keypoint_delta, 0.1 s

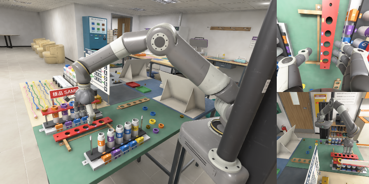R -254 447 690, -1 100 2, -65 -2 76, 68, tips 0 -48 176, 30 43 178, 0 43 178, -30 43 178. Base. Camera 1347, 3 37 93, 100 -8 0

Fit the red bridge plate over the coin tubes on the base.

R492512512494500504500499497t500502500i500500500m500500500r500500500 B500500500
